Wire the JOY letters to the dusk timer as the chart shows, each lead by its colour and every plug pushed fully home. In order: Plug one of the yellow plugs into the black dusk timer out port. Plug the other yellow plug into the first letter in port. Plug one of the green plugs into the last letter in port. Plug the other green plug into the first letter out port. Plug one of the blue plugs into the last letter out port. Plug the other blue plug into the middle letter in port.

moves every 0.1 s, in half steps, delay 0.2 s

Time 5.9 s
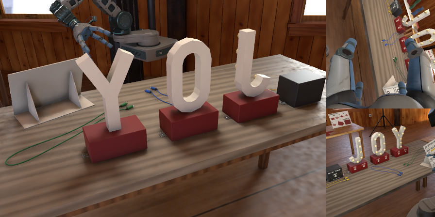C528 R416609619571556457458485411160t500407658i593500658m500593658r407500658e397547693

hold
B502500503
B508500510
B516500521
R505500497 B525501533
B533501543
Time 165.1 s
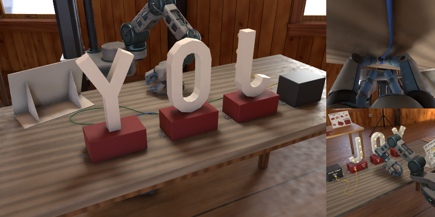C528 R485645581445571544417450476034t500474657i526500657m500527657r473500657e497555598

Ri503500501
Rt500497501i504500501
Rt500496501i505500501
Rt500495502i505500502
R499504499499498501500t500501502i499500502m500496500r504500500
Rt500502501
Rt500503501i497500501m500496500r504500500
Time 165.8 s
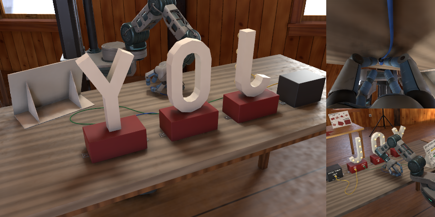C528 R485646581445571544417451476033t500475656i524500656m500527657r473500657e497555598

Rt500504500i496500500m500495500r504500500
Rt500499500i501500500r504500500
Rt500498500m500495500r504500500
R500502500m500495500r504500500
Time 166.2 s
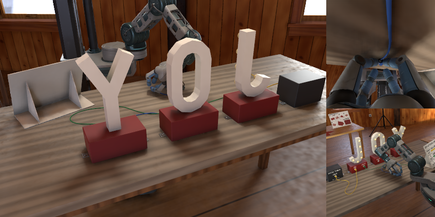C528 R485646581444571543417450475023t500480657i520500657m500521657r478500657e498556598

Rm500495500r504500500
Ri502500501m500495500r504500500
Rm500495500r504500500
Rm500495500r504500500
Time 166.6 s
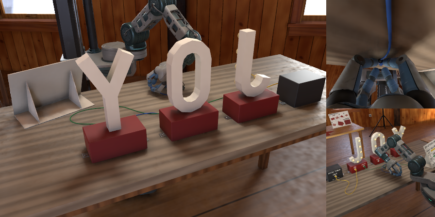C528 R485646581444571544417450475018t500479656i521500656m500516657r483500657e498556598

Rm500495500r504500500
Rm500495500r505500500
Rm500495500r505500500
Rr506500500
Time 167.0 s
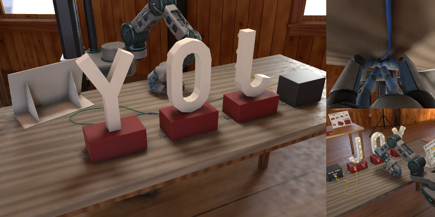C528 R485646581444571544417450475012t500479656i521500657m500511658r487500658e498556598

Rm500496499r507500499
Rt500504498i493500497m500488493r511500493
Rt500516492i475500486m500471479r528500480
Rt500526484i462500472m500458463r541500464
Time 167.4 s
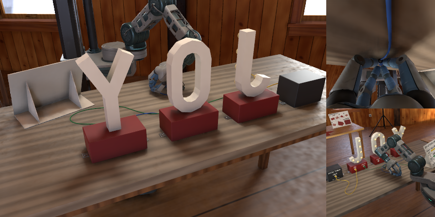C528 R485646581444571544417450475011t500479656i521500657m500510659r489500659e498556598

Rt500521488i469500479m500464471r536500472
Rt500514493i477500487m500472480r528500480
Rt500509496i485500492m500478486r522500486
hold
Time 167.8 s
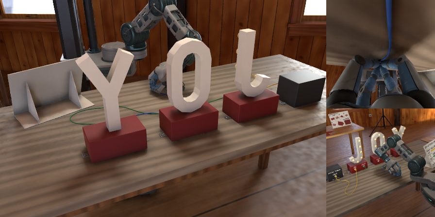C528 R485646581444571543417450475005t500483655i516500655m500507657r490500657e498556598

Rt500508496i485500491m500477485r523500485
Rt500509495i484500490m500476483r524500484
Rt500510495i483500490m500475483r525500483
R500504500i482500489m500474482r526500482
R500506500t500511494i481500488m500473481r527500481
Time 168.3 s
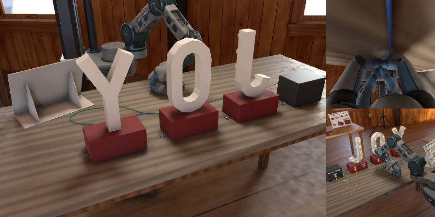C528 R485646581444571543417450475004t500484654i515500654m500507657r490500658e498556598

R500506500t500512494i480500488m500472480r528500481
Rt500512493i479500487m500471479r529500479
Rt500513493i478500486m500470478r530500478
Rt500514492i477500485m500469477r531500477
Ri476500484m500468476r532500476
Rt500515491i475500483m500467474r533500475
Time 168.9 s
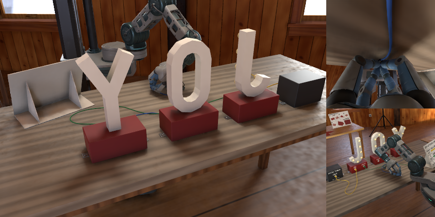C528 R485646581445571543417450476003t500484654i515500654m500507657r490500657e498556598

hold
Rt500516491i473500482m500466473r535500473
Rt500517490i472500481m500465472r535500472
R499498499i471500480m500464471r536500471
R499490499t500518489i470500479m500463470r537500470
R499484501t500519488i470500477m500463468r538500468
R500482500t500515492i476500484m500469476r532500476
R498486496499492499500t500509495i483500490m500476483r525500483
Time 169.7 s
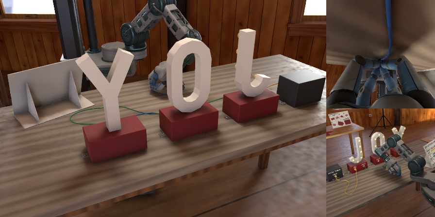C528 R485645581444571543417450475003t500484654i515500654m500506657r490500657e497555598

R497486489496482496500t500508497i486500492m500478486r522500486
R495472485491472495500
R495460479490462493500t500508496
R493460472490454493500t500509495i483500490m500476483r525500484
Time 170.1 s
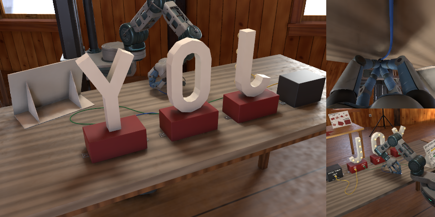C528 R485642579443573537418451469004t500484654i515500654m500507657r490500658e496553599

R493468469491448495500t500512493i479500487m500471479r529500480
R496476466496444499500t500515491i475500483m500467475r533500475
R498482463497444503500t500518488i471500479m500464470r537500470
R501486460499444504500t500521486i467500475m500461465r540500466
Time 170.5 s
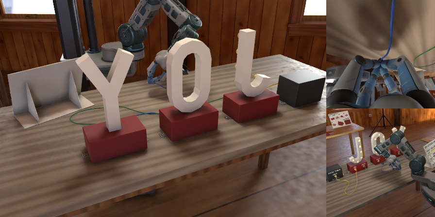C528 R483635574439578515428452450003t500484655i515500654m500507657r490500658e493545607

R504488460502444504500t500523484i464500471m500458461r543500461
R505488459503444506500
R505490456503444506500
R506492454505446507500
